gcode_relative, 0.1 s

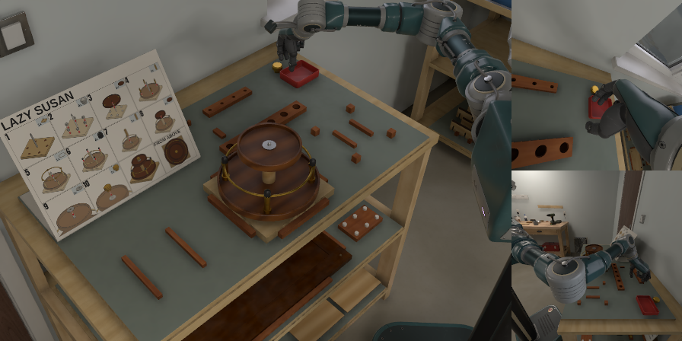R 486 -581 137, 1 3 -100, 35 -94 -2, 44, tips 15 17 125, 24 76 126, 7 76 125, -10 40 66, -21 39 59. Base. Camera 507 804 1066, 4 -71 -70, -100 -5 0

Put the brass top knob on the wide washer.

G91 G1 X3.1 Y-13.6 Z-7.0 A0.0 B0.1 C-3.7 S44.0
